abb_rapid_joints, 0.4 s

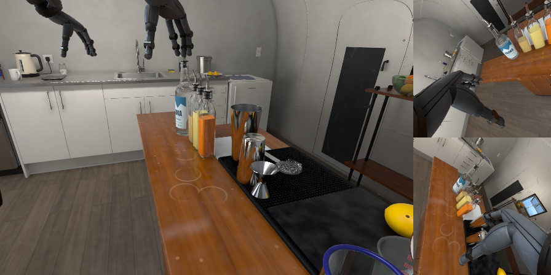R joints 20 5 -24 112 34 27 -73, 392 -455 341, 1 2 -100, 100 -3 1, 81, tips 13 -10 103, 18 89 104, 3 90 105, -11 90 102. L joints -44 38 -10 104 -64 33 84, 490 -72 322, 0 0 -100, -100 0 0, 81, tips 13 10 103, 18 -89 104, 3 -89 105, -11 -90 102. Torso joints 313. Camera 0 -733 362, 83 39 -39, 44 -90 2
T_ROB_R: MoveAbsJ [20.5,5.0,-23.6,111.5,33.7,27.2,-73.0], vmax, fine, tool0;
T_ROB_R: g_MoveTo 80.6;
T_ROB_R: Set_thumb [12.5,-10.3,103.3];
T_ROB_R: Set_index [17.8,89.0,104.3];
T_ROB_R: Set_middle [3.3,89.6,105.3];
T_ROB_R: Set_ring [-10.6,89.9,102.2];
T_ROB_L: MoveAbsJ [-43.6,38.0,-10.1,104.1,-63.6,33.0,83.5], vmax, fine, tool0;
T_ROB_L: g_MoveTo 80.6;
T_ROB_L: Set_thumb [12.6,10.3,103.3];
T_ROB_L: Set_index [17.8,-89.0,104.3];
T_ROB_L: Set_middle [3.4,-89.5,105.3];
T_ROB_L: Set_ring [-10.6,-90.1,102.1];
Set_torso [313.2];

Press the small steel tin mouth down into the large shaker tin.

T_ROB_R: MoveAbsJ [27.9,10.4,-22.7,108.3,53.6,26.7,-80.5], vmax, fine, tool0;
